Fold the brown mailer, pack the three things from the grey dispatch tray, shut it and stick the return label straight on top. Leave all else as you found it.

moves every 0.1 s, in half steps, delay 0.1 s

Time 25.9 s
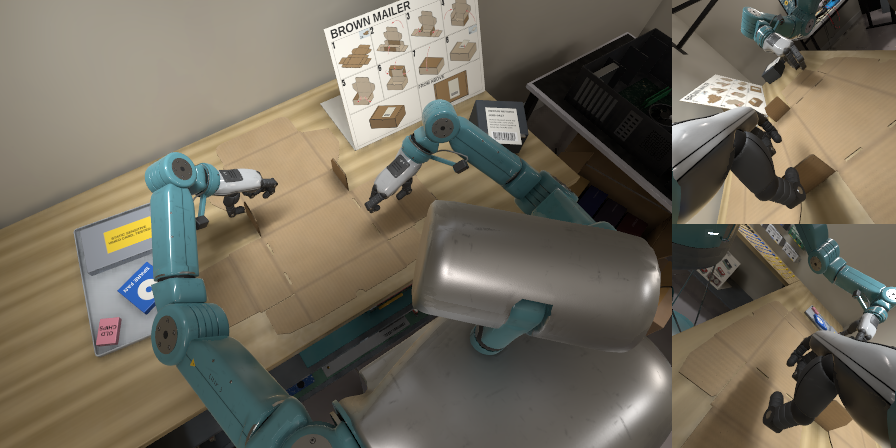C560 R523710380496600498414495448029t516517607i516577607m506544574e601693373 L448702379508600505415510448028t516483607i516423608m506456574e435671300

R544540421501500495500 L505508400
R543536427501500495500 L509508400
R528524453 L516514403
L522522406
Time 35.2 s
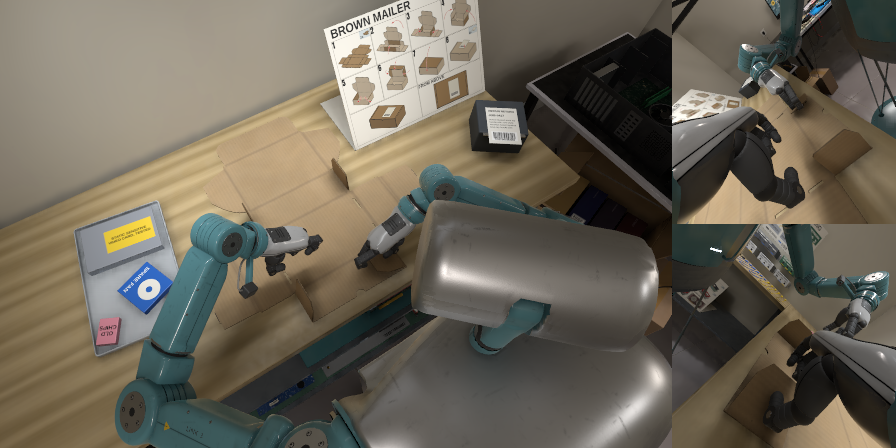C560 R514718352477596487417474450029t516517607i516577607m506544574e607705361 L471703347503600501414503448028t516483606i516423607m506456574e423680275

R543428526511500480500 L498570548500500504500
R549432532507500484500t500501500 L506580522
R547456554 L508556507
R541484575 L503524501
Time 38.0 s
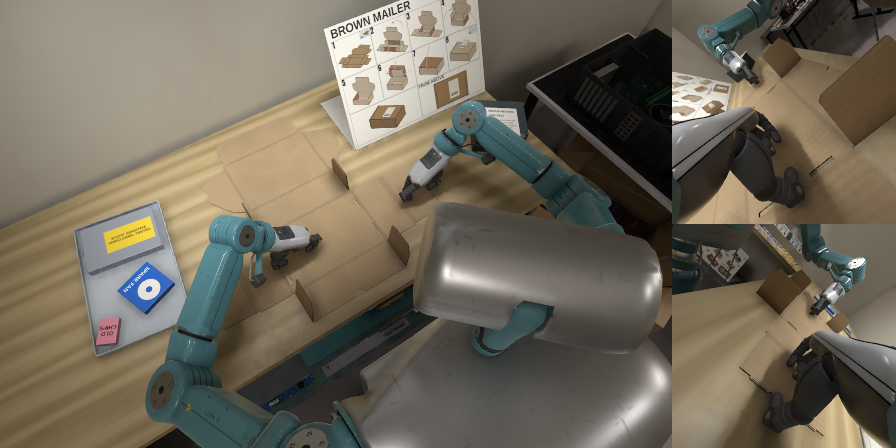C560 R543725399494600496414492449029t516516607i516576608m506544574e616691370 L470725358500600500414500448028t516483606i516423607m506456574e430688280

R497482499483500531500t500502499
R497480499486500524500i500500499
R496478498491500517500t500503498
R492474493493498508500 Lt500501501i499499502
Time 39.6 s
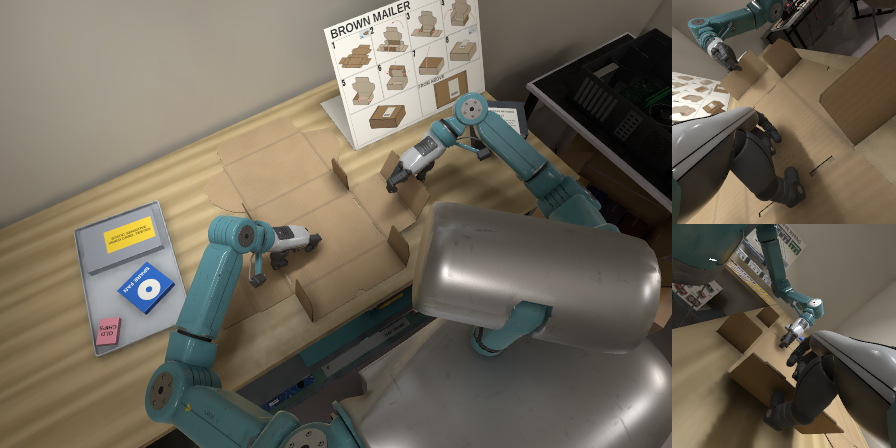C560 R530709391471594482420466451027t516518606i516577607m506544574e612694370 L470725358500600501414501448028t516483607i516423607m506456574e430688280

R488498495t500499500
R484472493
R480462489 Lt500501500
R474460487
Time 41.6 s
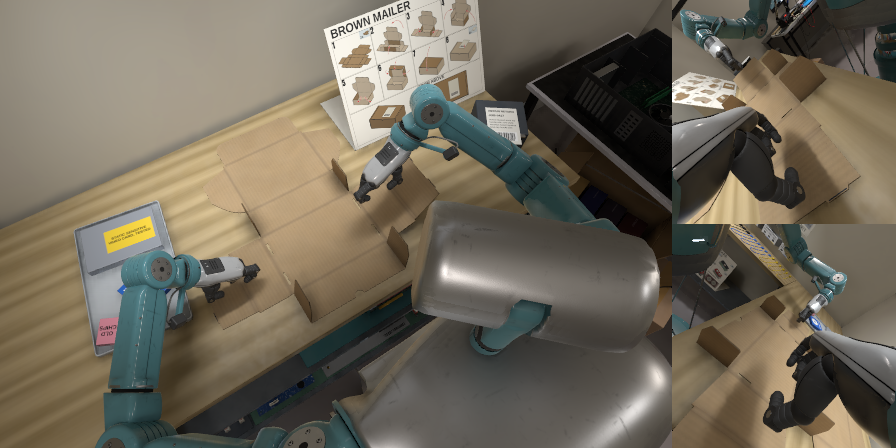C560 R514703382498600498414497448028t516517606i516577607m506544574e594687378 L437719336503600501414503449029t516483607i516423608m506456574e419679256

R440582472502500496500 L480502489
R464552482
hold
R500502500
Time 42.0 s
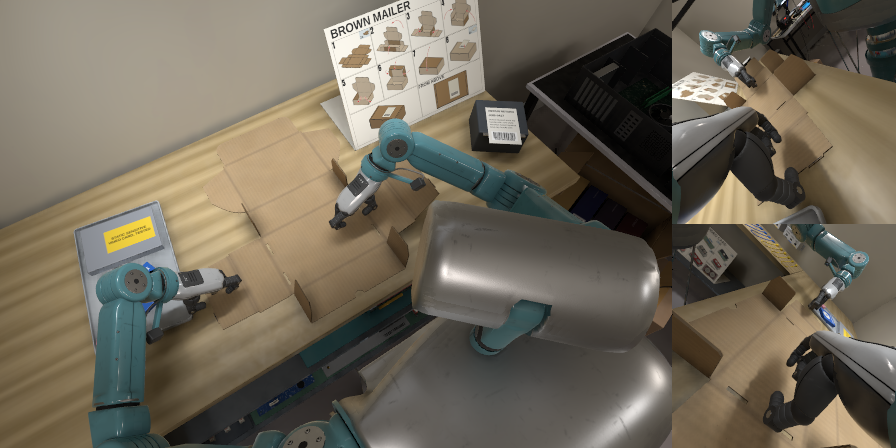C560 R503718376501600499414500448028t516517606i516577607m506544574e586693374 L430719332504600502414504449029t516483607i516423608m506456574e418678252

hold
hold
R500524500 L498514501
R499546498 L497528499
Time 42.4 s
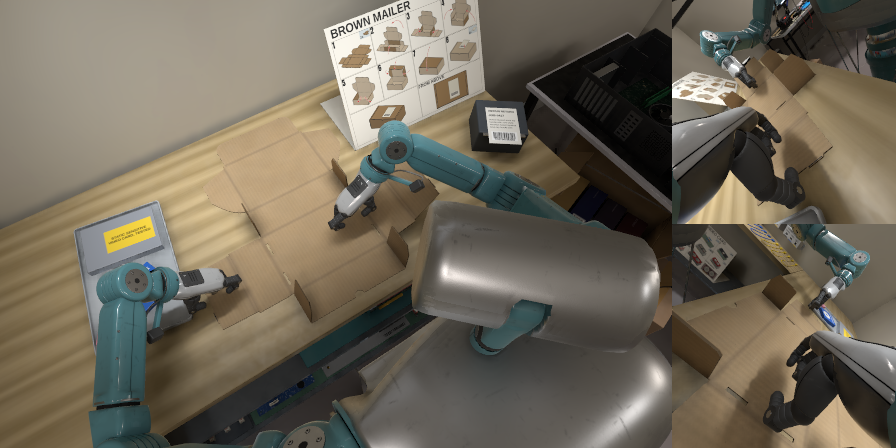C560 R502718376500600500414500449028t516517606i516577607m506544574e586693374 L430719332503600502414504449029t516483607i516423608m506456574e418678252

R499546498 L500536500
R499530498 L501532502
R500516500 L504520502
L504510502
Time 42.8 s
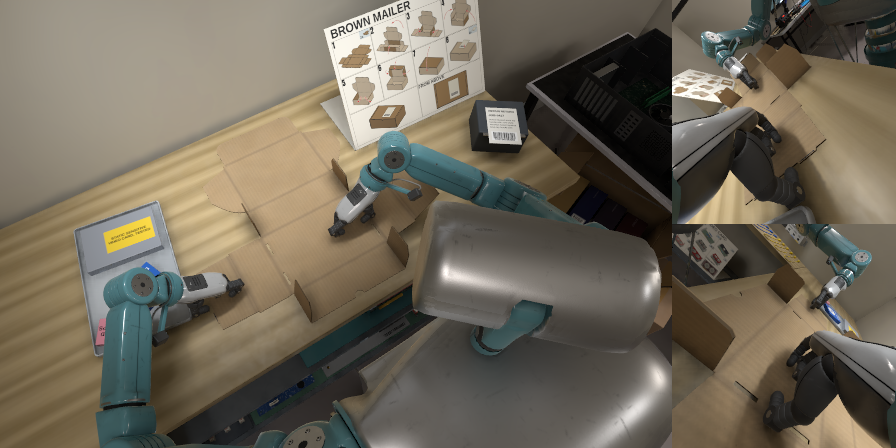C560 R502725376500600500414500449028t516517606i516577607m506544574e587696372 L430725332503600502414504449029t516483607i516424607m506456574e419681253

L507506505
Rt501499500i500500501 L510504506501502497500
L507500505506502487500t500499500
Ri499500501 L504494502514500476500i499498501
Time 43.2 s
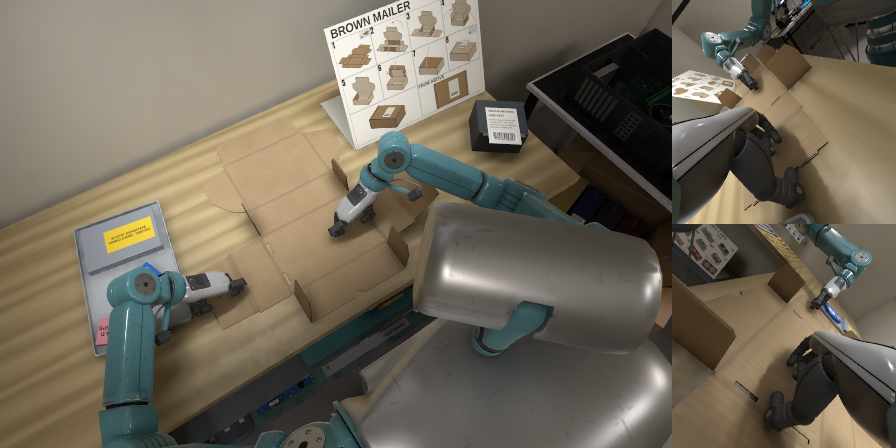C560 R502725376500600500414500449028t516517606i516577607m506544574e587696372 L432726333505600503414506449028t516484607i516424607m506456574e419681253

L501488502517500469500t500499500
L501484502517500469500
L501480502514500476500
Rt500499501i499501502 L504478502511500482500t500498499
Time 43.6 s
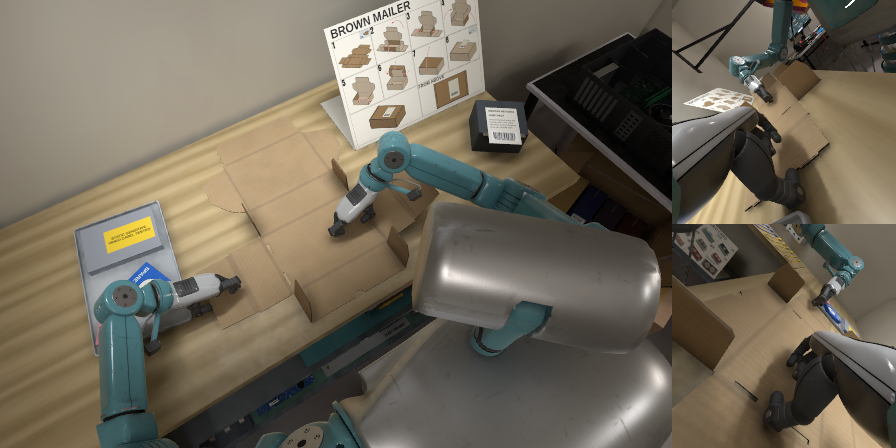C560 R502725376500600500414500448028t516517606i516576607m506544574e587696372 L432723333524596514418528451030t516484607i516423608m506456574e421684251

L507474505
L511470507t500497498
L518466511
L524466514t499497498e493488504
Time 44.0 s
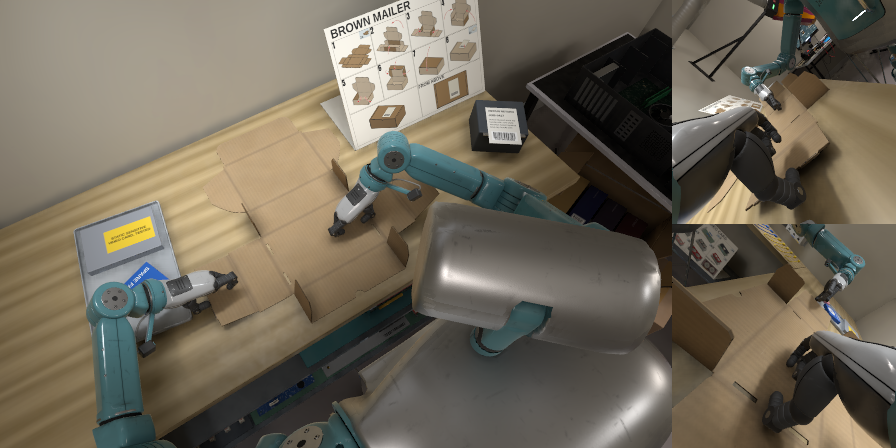C560 R502725376500600500414500449028t516517607i516576608m506544574e587696372 L432717333529594517419534451030t517484607i516423608m506456574e420683250

Ri499502501 L525466515
L528470516
L532476519
Ri499503501 L535482521
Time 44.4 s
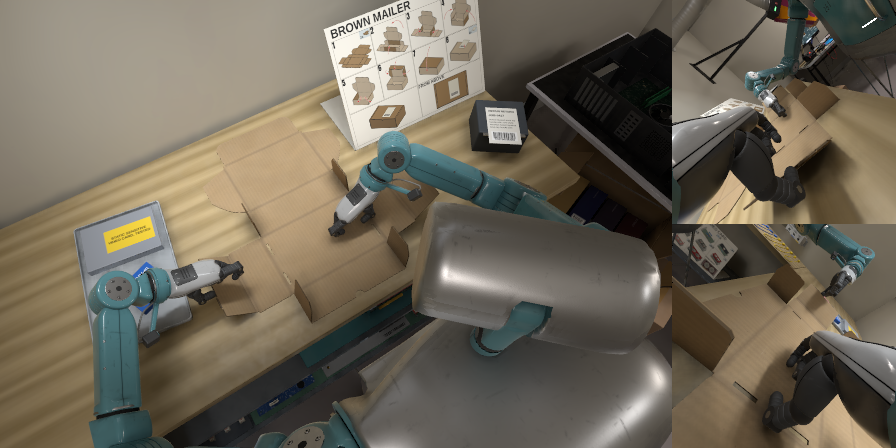C560 R502725376500600500414500449028t516517607i516576608m506544574e587696372 L437710336529594517419534452028t516482606i516423608m506456574e419681251

L536488523
Rt500500499 L536500523
L529528518t499501500
L518550511
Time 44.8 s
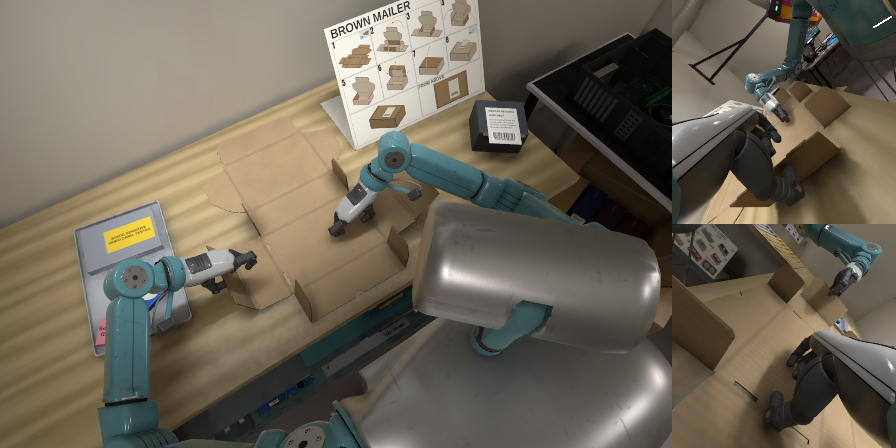C560 R502725376500600500414500449028t516517607i516577607m506544574e587696372 L444708340529594517419534452027t516481606i516423608m506456574e420682254

Rt500499500 L511532507t499502500
L509498508t500501500
L515472510t500501500
L519462512
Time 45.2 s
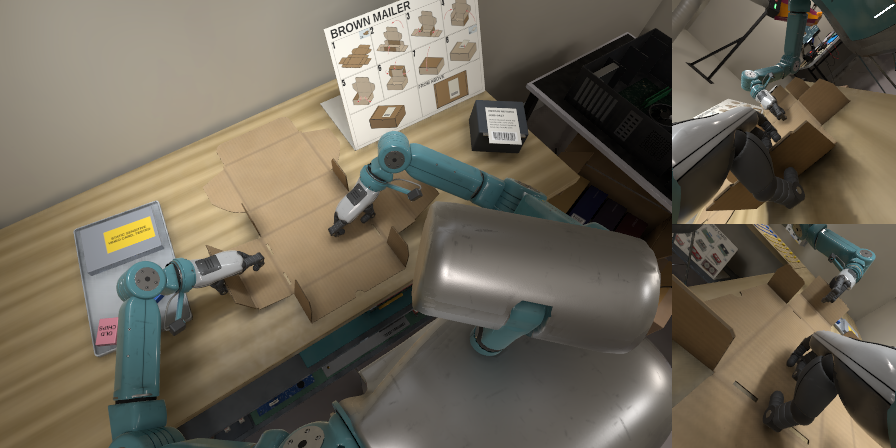C560 R502725376499600500414500449028t516517606i516577607m506544574e587696372 L446712341529594517419534452029t516483606i516423608m506456574e421685255

L525458515
Ri499503502 L529458518
L533462520
L529468518t501500500
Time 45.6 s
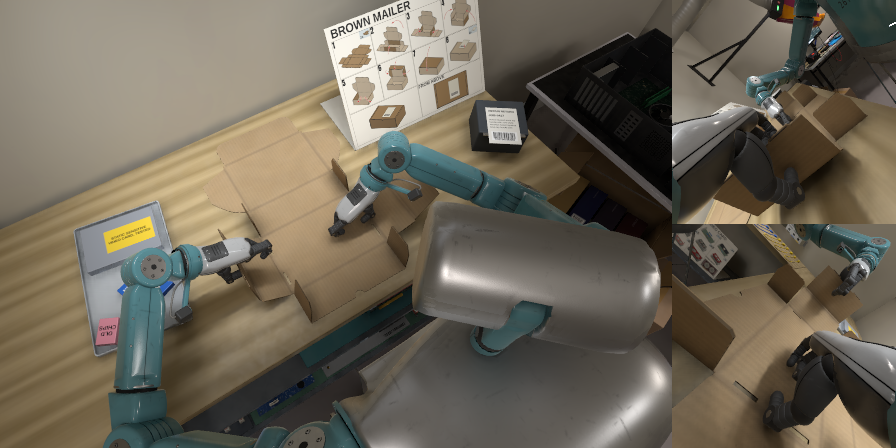C560 R502725376500600500414500449028t516517606i516577607m506544574e587696372 L452704344529594517419534452029t515483607i516423608m506456575e420683258

L501484502498500504500e494484506
R502506499 L466498481494500510500m500501500
R505476497 L436508465489500518500
R512438493 L430508462486500524500
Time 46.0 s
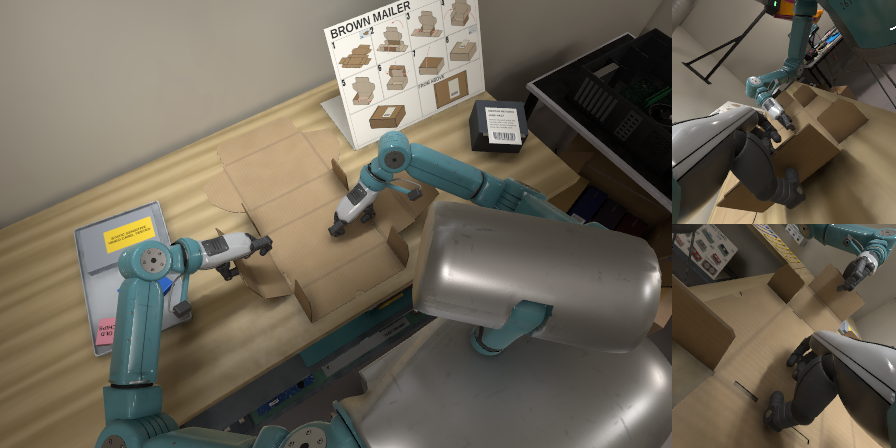C560 R502725376500600500414500449028t516517607i516577608m506544574e587696372 L449701343524596515418528451029t516484607i516423608m506456575e419680259

R517412493i500500499 L448480470486500524500
R524410490i500498499 L472454491489500520500
R540424481 L492464542492500514500
R557440474498500501500i500498499 L502488591493500508500
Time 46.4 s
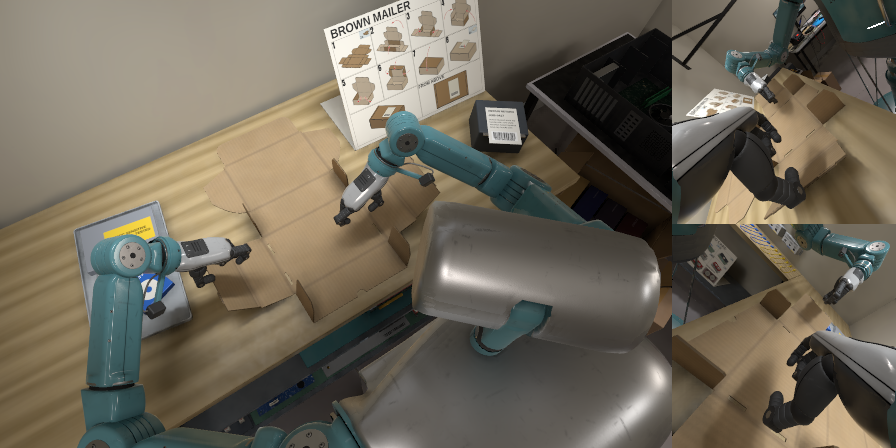C560 R507708374500600500414500449029t516517607i516578608m506544574e588691376 L439696339509599506415511449029t516483607i516423608m506457575e417673258

R570460466498500504500 L506500614496500505500
R579474461 L507502616497500506500
R583482459497500502500 L507502616
R577484462 L506502610499500505500
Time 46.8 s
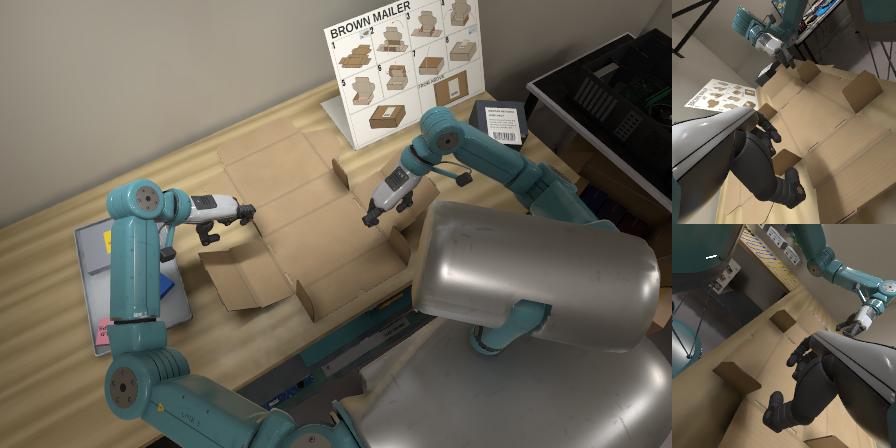C560 R522699367498600500414498449028t516517607i516577607m506544574e600689376 L440696362506600502414506449029t516483607i516423608m506457575e422670282

R549490476 L504502571499500505500
R517498490
R501500497 L498502504
hold
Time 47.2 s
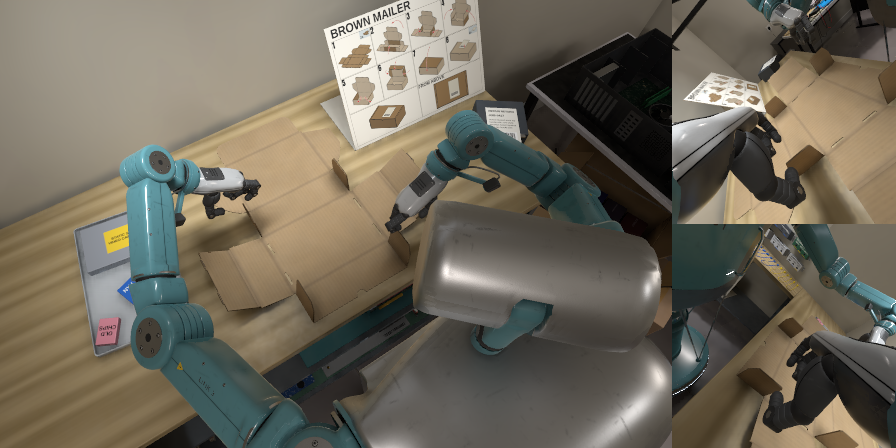C560 R530698363497600499414497449028t516517607i516577607m506544574e610688374 L440696374503600501414503449029t516483607i516423608m506457575e431664297

hold
hold
hold
Lt500501504i500497506m500500504
Lt503508512i501488514m499498520
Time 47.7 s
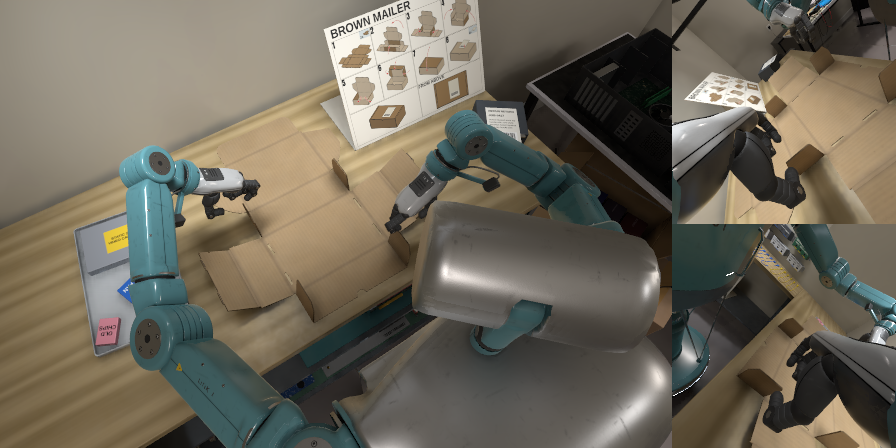C560 R530698363497600498414497449028t516517607i516577607m506544574e610688374 L440696374503600501414503449029t516483607i516423608m506457575e430664297

Lt500518517i502478516m498478542
Lt499524512i504477509m498445544
Lt498520505i505486503m499446530
Lt499512500i504494500m500459510
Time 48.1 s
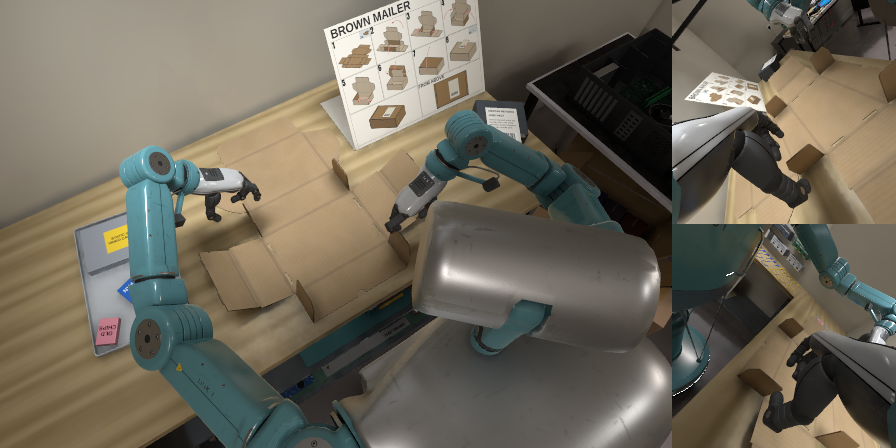C560 R530698363497600498414497449028t516517607i516577607m506544574e610688374 L440696374503600501414503449066t517500623i517400624m504437616e430664297

Lt499505499m500481500
Lm500491499
hold
Rt501499504i500503506m500500505
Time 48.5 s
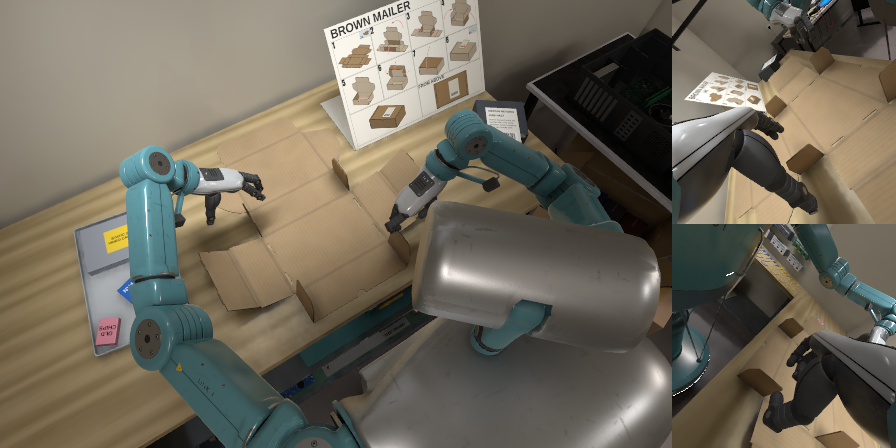C560 R530698363497600498414497449028t516517607i516577607m506544574e610688374 L440696374503600501414503449096t516511623i521394624m504395625e430664297

Rt503491512i500512514m499501520
Rt500482516i502523516m498522542
Rt496476512i504524510m498555545
Rt498480505i505515503m499554530
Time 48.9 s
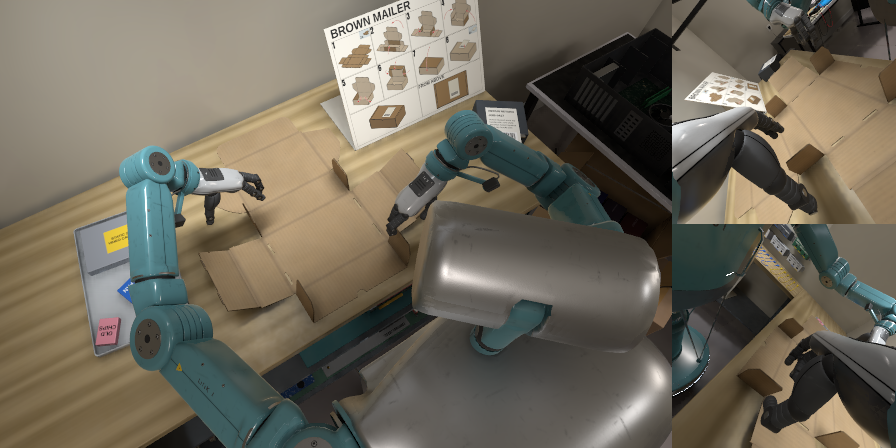C560 R530698363497600498414497449044t518508618i516590621m505545596e610688374 L440696374503600501414503449096t515512623i521394624m504394625e430664297

Ri504506500m500541510
Rt500495500m500519500
hold
hold
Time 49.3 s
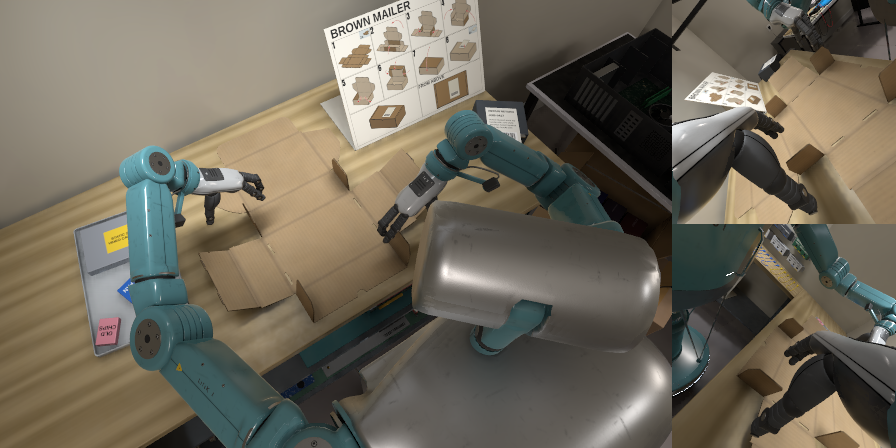C560 R530698363497600498414497449096t516488623i521606624m504602626e610688374 L440696374503600501414503449096t515512623i521394624m504394625e430664297

R497500499501500502500t500502501i500499501m500500499 L504502500t500498501i500501500m500501500
R492500498513500506500t500508502i500494501m500494500 L523508500499500503500t500489501i500506501m500506500
R485500497525500511500t500513501i500488501m500488500 L542516501499498505500t500484501i500511501m500512500e497510495
R482502497530500512500t500513500i500487500m500487500 L538524501498498504500i500509500m500512500
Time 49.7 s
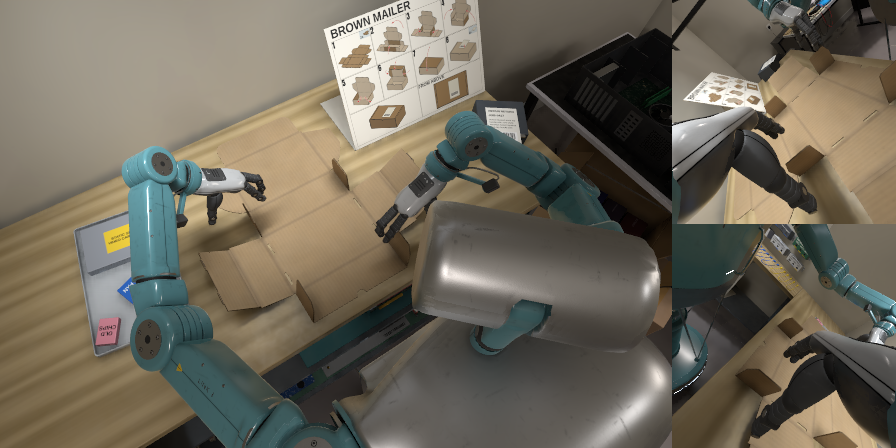C560 R529698363495600502414497449096t515491624i521603625m504604625e610688374 L442696374503600501414503449096t515509624i521399626m504395625e430665297

R482506497530500512500t500510500i500489500m500488500 L521528500t500489500m500512500
R485520497527500514500t500510500i500489500m500488500 L509532499498500501500t500488500i500507499m500512500
R489534497523500512500t500513500i500488500m500488500 L503532501t500485500i500510499m500512500
R495544496519500510500t500512500i500489500m500488500 L503532501t500487500i500510500m500512500
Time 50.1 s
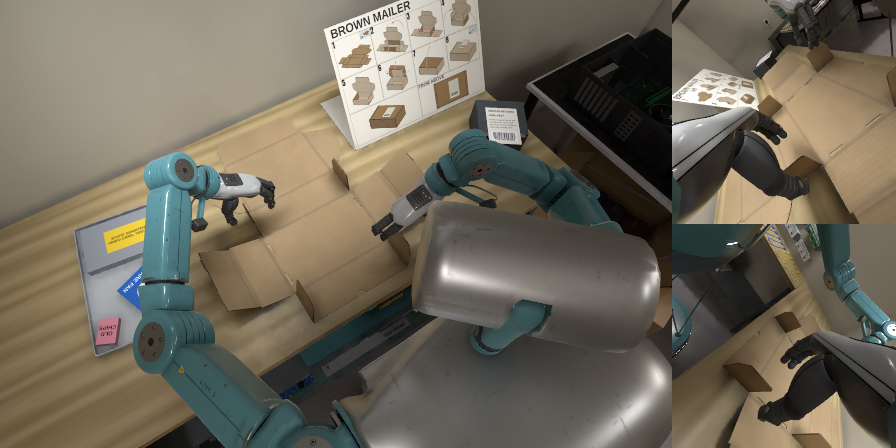C560 R525699363486596522414499449068t515505625i521587626m504588625e611690373 L447702374500600500414500448067t515492624i521409626m504411625e431668296

R501546497513500506500t500510500i500488500m500488500 L500528500t500490500i500511500m500512500
R502530499506498503500t500509500i500495500m500490500 L500518500t500498500i500512500m500511500
Rt500502500i500494500m500495500 Lt500499500i500510500m500505500
Rt500503500m500497500 Lt500498500i500505500m500503500
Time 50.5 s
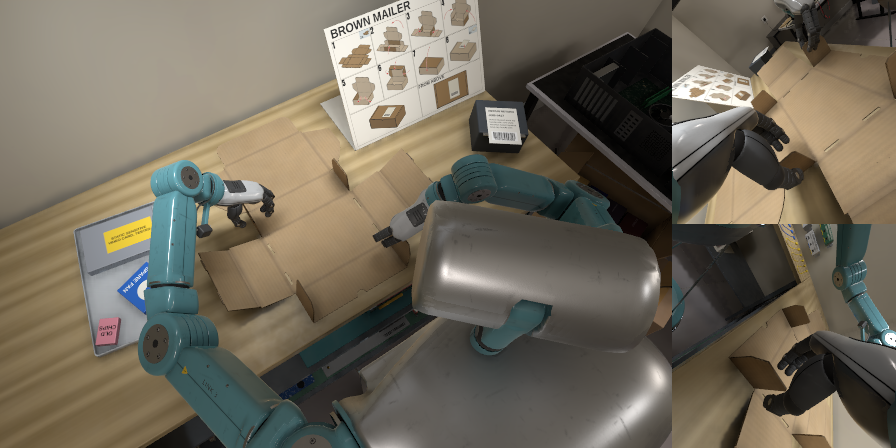C560 R525707363481593532414500448040t515518625i521573626m504574625e616694368 L448708374500600499414500448040t515479624i521423626m504426625e431671296

Rm500499500
Rt501510498i500494498m500496499 Lt500488498i500507499m500505499
Rt500505500i500494500m500495500 Lt500497500i500505500m500505500
Rt500504500 Lt500497500i500505500m500505500
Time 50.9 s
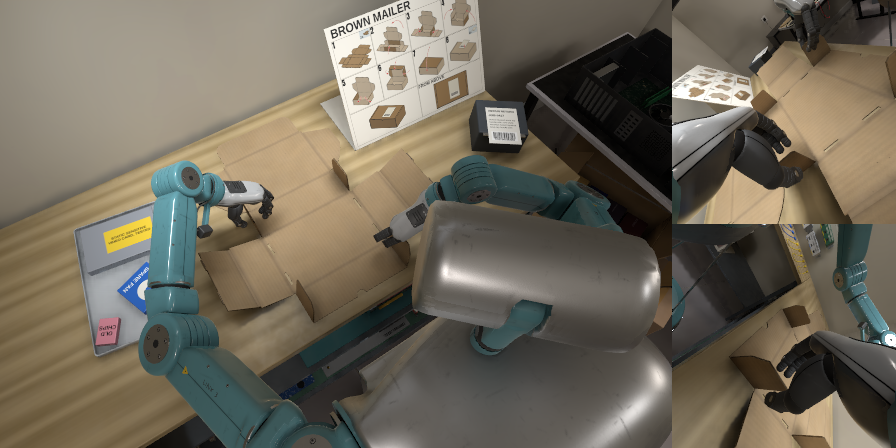C560 R525708363481593532415500448032t515522624i521569625m504570625e616694368 L448708374500600499414500448032t515476624i521429625m504429625e431671296

Rt500502501m500496501 Lt500499501i500504501m500504501
Rt500504500i500495500m500495500 Lt500497500i500505500m500505500
Rt500505500i500494500m500495500 Lt500496500i500506500m500505500
Rt500505500i500494500m500495500 Lt500496500i500507500m500506500
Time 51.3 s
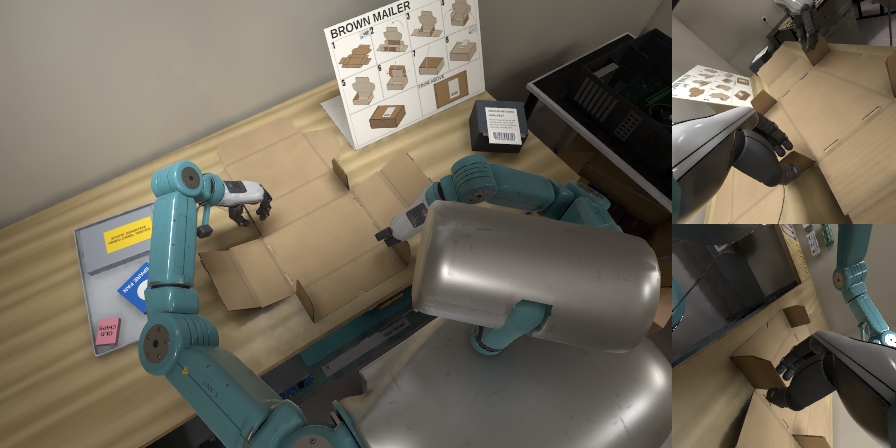C560 R525708363481593532415500448022t515527625i521564626m504565626e616694368 L448708374500600499414500448021t515472624i521436626m504436626e431671296

Rt500504500i500494500m500495500 Lt500496500i500506500m500505500
Rt500505500i500494500m500495500 Lt500496500i500506500m500505500
Rt500505500i500494500m500495500 Lt499496500i500507500m500505500
Rt500505500i500494500m500495500 Lt499496500i500506500m500505500
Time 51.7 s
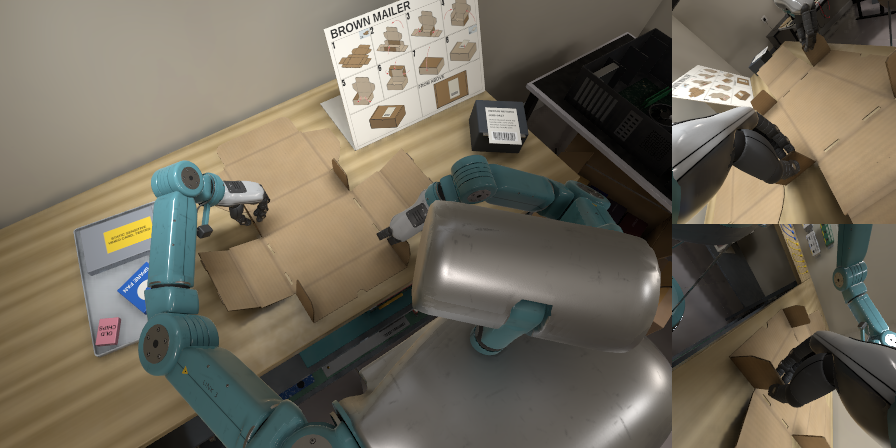C560 R525708363481593532415500448009t516533625i521557626m504558625e616694368 L448708374500600499414500448010t516467624i521443626m504442625e431671296

Rt499505500m500495500 Lt500496500i500505499m500505500
Rt499505500m500495500 Lt500495500m500505500
Rt501509497i499492497m500497499 Lt501494498i499507498m500502499
Rt503524489i498482491m500494495 Lt502479491i498517493m500506496
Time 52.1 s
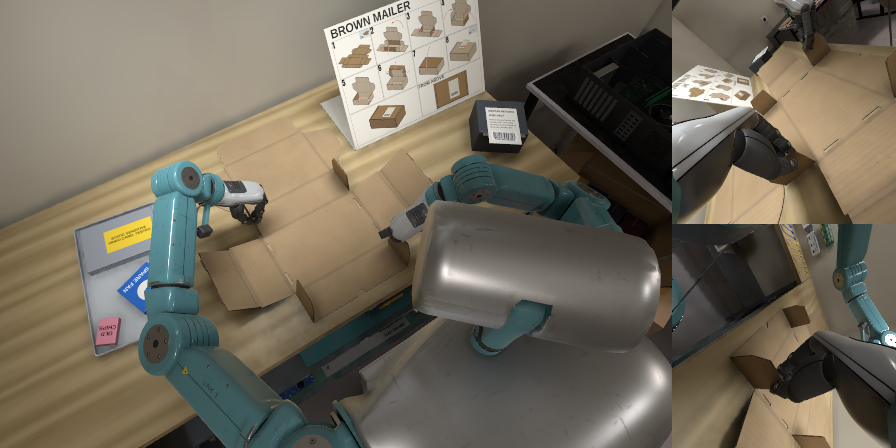C560 R525707363481593532415500448001t515537625i521553626m504553626e616694368 L448708374500600500414500448001t515464625i521448626m504448626e431671296

Rt505536479i497474485m501489492 Lt505466482i497525487m501510493
Rt505537478i497473485 Lt505463479i497528485m501512493
Rt505537479i496472485m501489494 Lt505463479i495528484
hold
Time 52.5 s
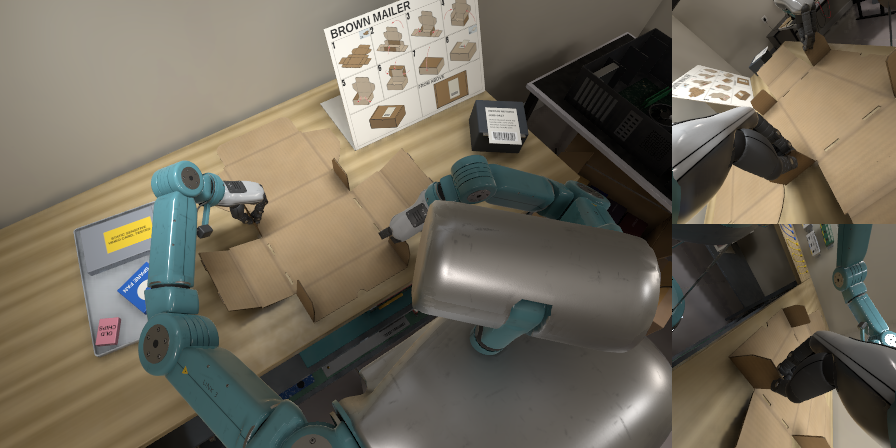C560 R525708363481593532415500448000t516540624i522551625m505552624e616694368 L448708374500600499414500448000t516462624i522450626m506449624e431671296

hold
R500508500 L497506499
R498514501499502498500 L499512498503500501500
R497512506488500491500 L502512492514500508500
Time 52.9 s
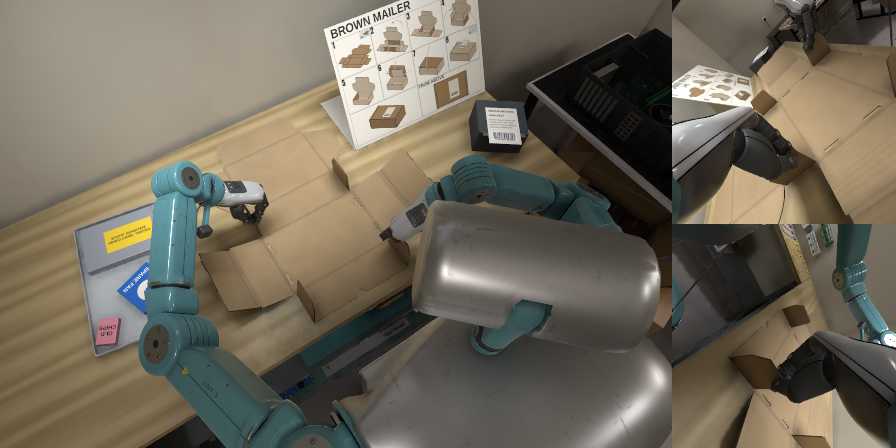C560 R525708363481593532415500448000t516540624i521551626m506551624e616694368 L448708374500600500414500448000t516461624i522450625m508450624e431671296

R492510514475500485500 L505514485525500515500
R489510520468500481500 L508514482530500520500
R489510525467500480500 L510516478531502521500
R488512528467500480500 L514518476530502520500
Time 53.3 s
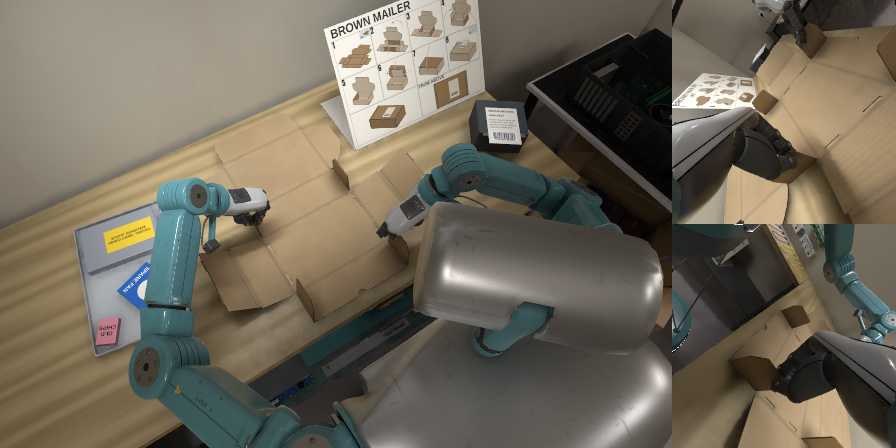C560 R523708364488598518414499448000t516539624i521550626m506551624e611693371 L448708373491598516415501448000t515462624i522450625m508450624e427675287

R486512527468500481500 L514518473530502520500
R485514530471500482500 L513522471532502519500
R483518531477500484500 L515524470530500520500
R483520531480500486500 L515526470523500516500t507463479i496527485m497511494
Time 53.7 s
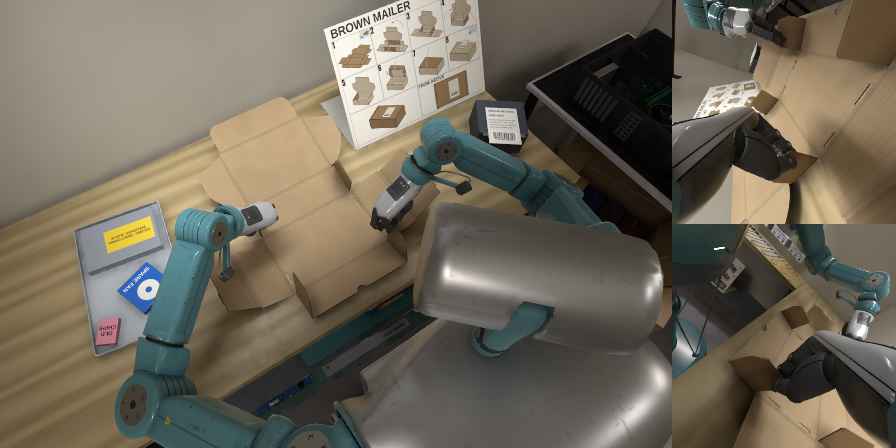C560 R521707368501600496415499448000t516539624i521551626m506551624e602691374 L451708369477589539414501448000t515462624i522451625m508450624e423680273

R483522531484500488500 L516526472515502510500
R485526530489500493500 L514526476504502502500
R487526526494500494500 L510526478492500498500
R494522517 L507522484489500497500
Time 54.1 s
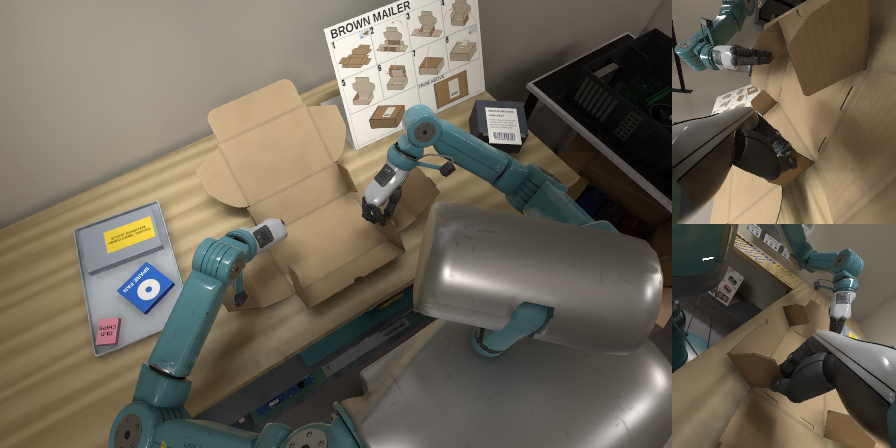C560 R518709373508598484414499448000t516540624i521551626m507552624e595690376 L454709364471581550414501448000t515462624i521451625m508450624e422683264

hold
hold
Rm498488493
Lt508462479
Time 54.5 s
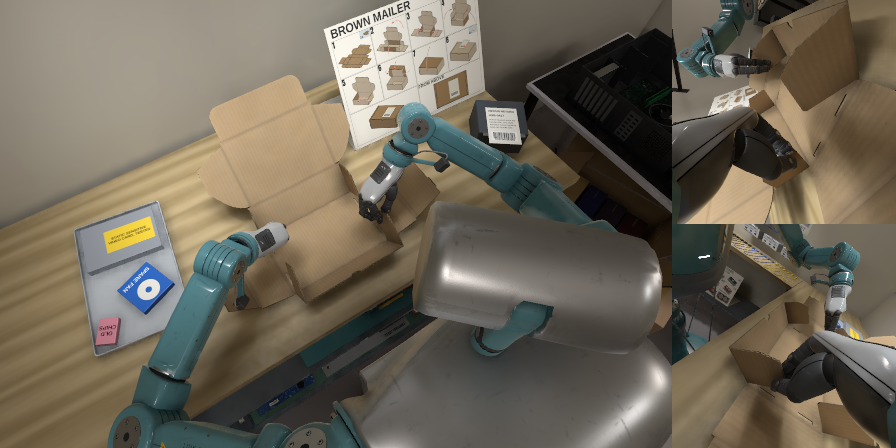C560 R517710375510598483414500448000t516540624i521551626m507552624e593690377 L454710362471583548414500448000t515462624i521451625m508450624e422683264

R499518505499500498500 L503516494494500497500
R496524514 L507520489487500494500
R492530518499500498500 L510526485487500494500
R490536519m504487492 L512530481491500496500
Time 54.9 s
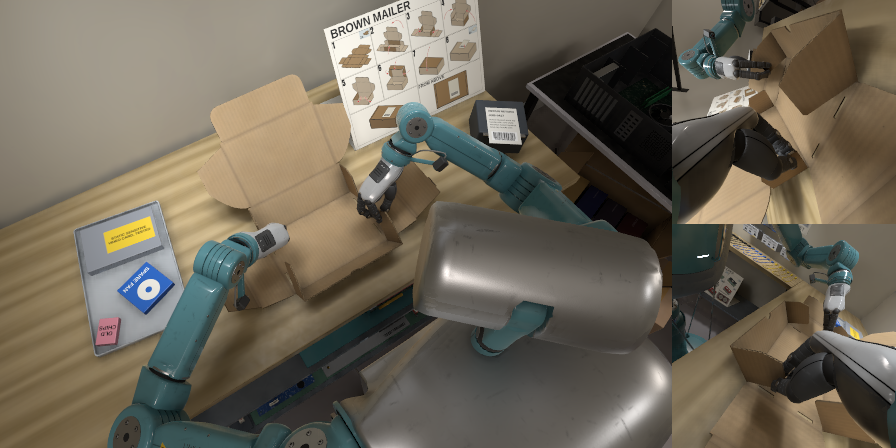C560 R516711376510598482414499448000t516539624i521550626m501551624e592690377 L455711361473584546414501448000t515462624i521451625m508450624e422683264

R491538517 L511534480
R494540513 L509536483t509462478m497512494
R496536509 L506536487
R499534505 L506534490
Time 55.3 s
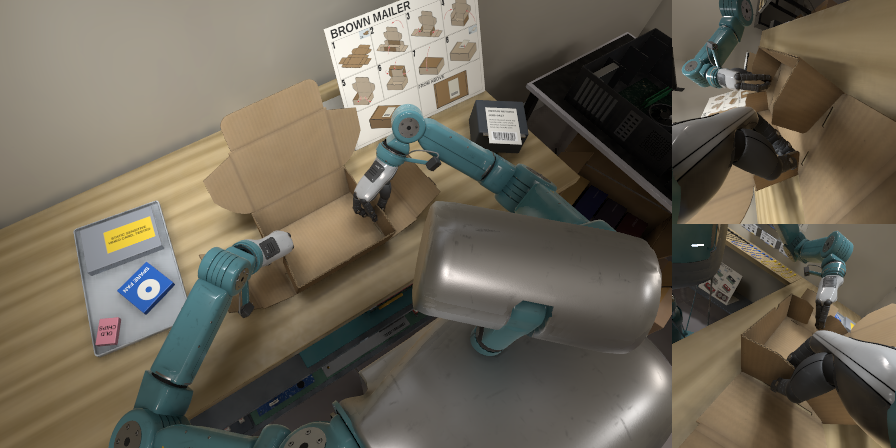C560 R514716380510598481414499448000t516540624i521551626m502551624e590690376 L457715358474586544414500448000t515462624i521451625m507450624e422684262

R499530503t504536480 L504530491m499510495
R501524502 L501528495
R500518500 L500522496497500499500
L501516497501500502500
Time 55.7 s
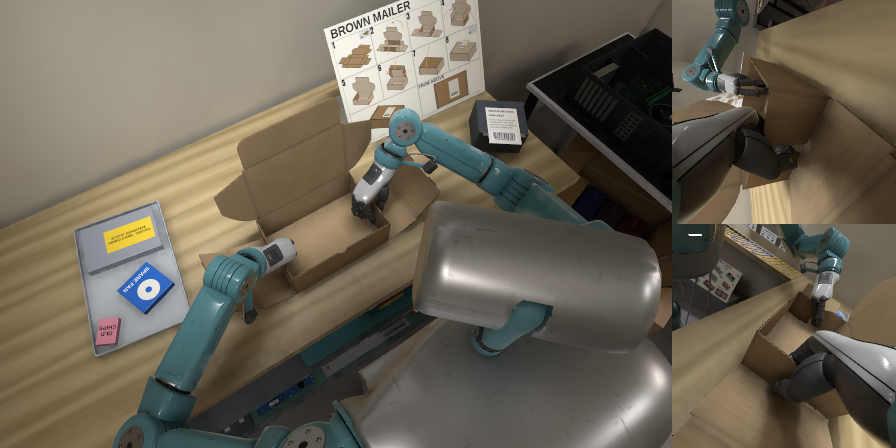C560 R514720381510598482414499449000t516539624i521551626m502551624e589691376 L458719356474586544414500449000t515462624i521451625m506450624e423686260

L501512497506500503500
Rt503536479m503486491 L500512496511498507500e498502480
L500512496514498508500
L502512496515500510500
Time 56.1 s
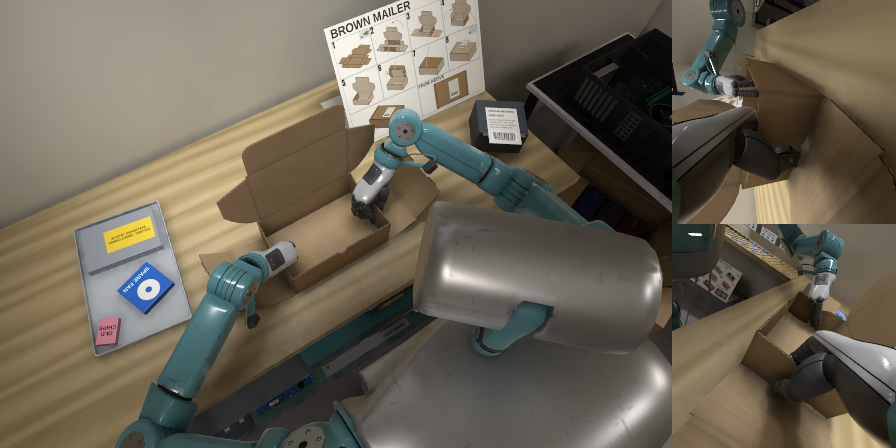C560 R514720381510598482414499449000t516539624i521550626m503551624e589691376 L458719356471582549414500448000t515462624i521451625m506450624e423687257

Rt503536480m500488493 L502512496515500510500
L500510496518500511500
L500510496514500508500
Rm497491495
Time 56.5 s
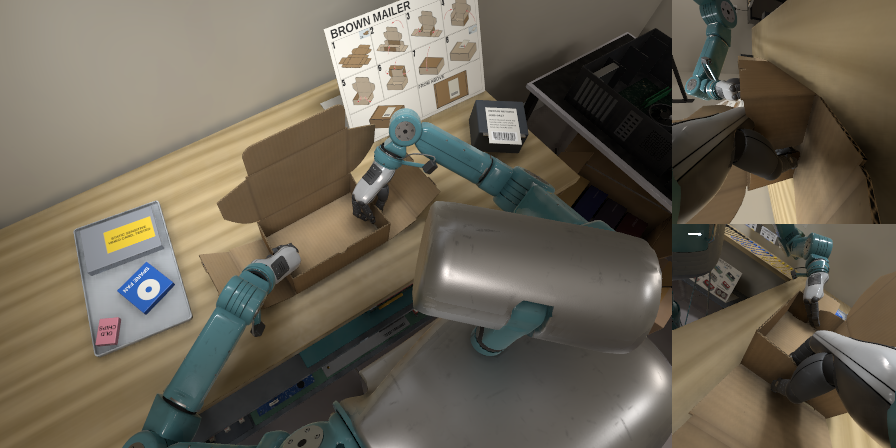C560 R514720381510598482414499449000t516539624i521550626m508551624e589691376 L459719356465573559415501448000t516462624i521451625m506449624e423689253

hold
hold
R502512499t501520492i498485493m500495497
R502508499t501500500i500499500m503499500
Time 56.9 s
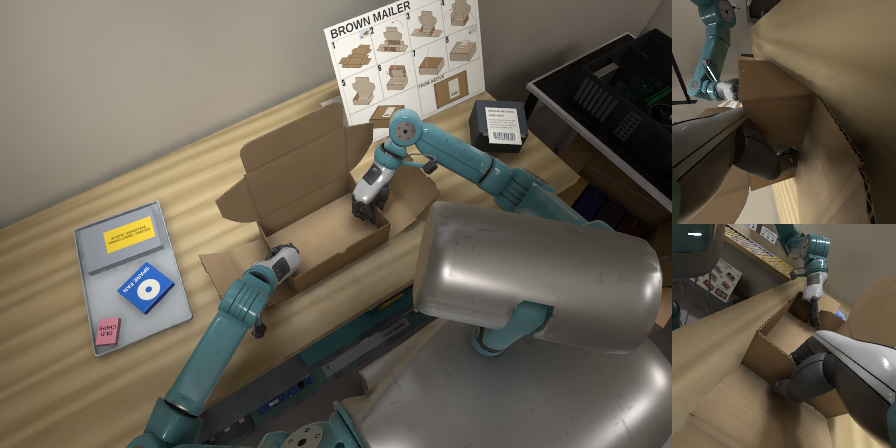C560 R514720381510598482414499449000t515539624i521550626m504551624e589691376 L459719356464571560415501448000t516462624i521451625m506449625e424689252

R500506500t500499500i500501500m503501500
R502504499t500499500i499502500m502501500
R502500499t500499500i499502500m501502500
R500496500t500498500i500502500m501503500
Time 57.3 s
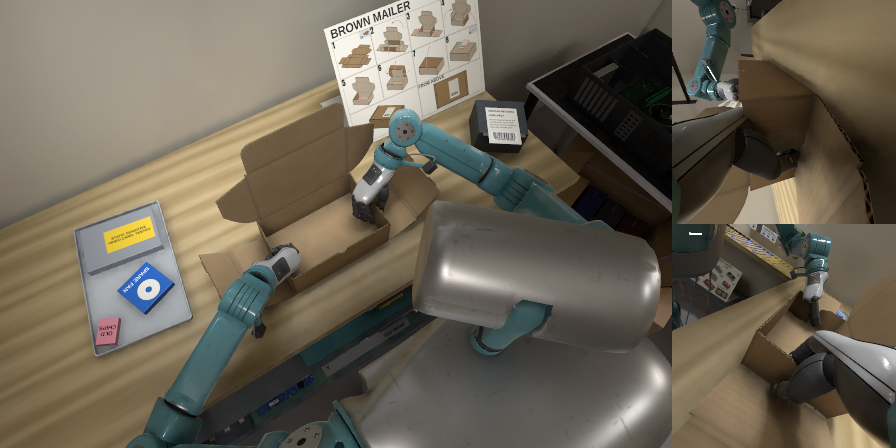C560 R514720381511598482414500448001t516537624i522552626m507552624e590691376 L459719356464572560415501448000t516462624i521451625m506449625e424689252

R502488499507498505500t500492499i500513499m501511500
R500478500518498511500t500487500i500518499m499516501
R494468510524498514500t500483500i501520499m499515500
R487464521525500515500i500514500m497513501
